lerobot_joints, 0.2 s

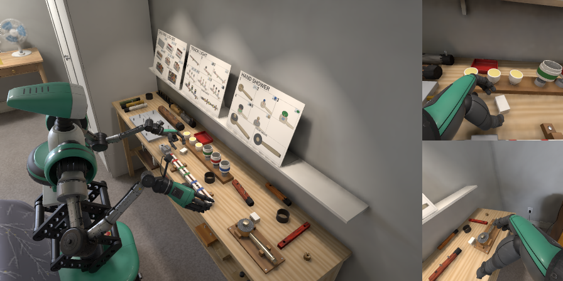R joints -10 62 46 122 44 -73 95, 499 -501 270, 72 25 -64, 34 -94 1, 96, tips 15 -12 123, 21 106 124, 4 106 125, -13 107 122, -28 104 102. L joints 29 21 -18 103 21 -62 63, 621 129 54, 28 -58 -76, -90 -43 -1, 55, tips 15 -11 124, 24 -82 126, 6 -82 125, -10 -40 66, -21 -39 60. Torso joints 214. Base. Camera 198 -1244 1096, 34 74 -58, 91 -42 1
{"right_j1.pos": -9.9, "right_j2.pos": 61.6, "right_j3.pos": 45.5, "right_j4.pos": 122.3, "right_j5.pos": 43.8, "right_j6.pos": -73.0, "right_j7.pos": 95.2, "right_grip.pos": 100, "right_thumb_x.pos": 15.0, "right_thumb_y.pos": -12.1, "right_thumb_z.pos": 123.1, "right_index_x.pos": 21.1, "right_index_y.pos": 105.7, "right_index_z.pos": 124.2, "right_middle_x.pos": 4.0, "right_middle_y.pos": 106.4, "right_middle_z.pos": 125.3, "right_ring_x.pos": -12.5, "right_ring_y.pos": 106.8, "right_ring_z.pos": 121.6, "right_little_x.pos": -28.1, "right_little_y.pos": 104.4, "right_little_z.pos": 102.2, "left_j1.pos": 29.4, "left_j2.pos": 21.4, "left_j3.pos": -18.1, "left_j4.pos": 103.0, "left_j5.pos": 20.9, "left_j6.pos": -62.0, "left_j7.pos": 63.1, "left_grip.pos": 58, "left_thumb_x.pos": 15.5, "left_thumb_y.pos": -11.4, "left_thumb_z.pos": 124.1, "left_index_x.pos": 23.5, "left_index_y.pos": -81.8, "left_index_z.pos": 125.9, "left_middle_x.pos": 6.2, "left_middle_y.pos": -81.8, "left_middle_z.pos": 125.5, "left_ring_x.pos": -9.8, "left_ring_y.pos": -39.9, "left_ring_z.pos": 65.9, "left_little_x.pos": -21.4, "left_little_y.pos": -39.3, "left_little_z.pos": 59.6, "t1.pos": 213.9, "forward.pos": 0.0, "left.pos": 0.0, "turn_left.pos": 0.0}

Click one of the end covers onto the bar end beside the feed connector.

{"right_j1.pos": -9.9, "right_j2.pos": 61.6, "right_j3.pos": 45.5, "right_j4.pos": 122.3, "right_j5.pos": 43.8, "right_j6.pos": -73.0, "right_j7.pos": 95.2, "right_grip.pos": 100, "right_thumb_x.pos": 14.9, "right_thumb_y.pos": -12.0, "right_thumb_z.pos": 123.1, "right_index_x.pos": 21.1, "right_index_y.pos": 105.6, "right_index_z.pos": 124.2, "right_middle_x.pos": 3.9, "right_middle_y.pos": 106.3, "right_middle_z.pos": 125.3, "right_ring_x.pos": -12.6, "right_ring_y.pos": 106.7, "right_ring_z.pos": 121.6, "right_little_x.pos": -28.1, "right_little_y.pos": 104.3, "right_little_z.pos": 102.2, "left_j1.pos": 29.5, "left_j2.pos": 19.6, "left_j3.pos": -19.7, "left_j4.pos": 100.2, "left_j5.pos": 18.2, "left_j6.pos": -59.6, "left_j7.pos": 63.5, "left_grip.pos": 58, "left_thumb_x.pos": 15.4, "left_thumb_y.pos": -11.6, "left_thumb_z.pos": 124.1, "left_index_x.pos": 23.5, "left_index_y.pos": -81.6, "left_index_z.pos": 125.9, "left_middle_x.pos": 6.1, "left_middle_y.pos": -81.8, "left_middle_z.pos": 125.5, "left_ring_x.pos": -9.8, "left_ring_y.pos": -39.9, "left_ring_z.pos": 66.1, "left_little_x.pos": -20.8, "left_little_y.pos": -39.1, "left_little_z.pos": 59.3, "t1.pos": 213.9, "forward.pos": 0.0, "left.pos": 0.0, "turn_left.pos": 0.0}
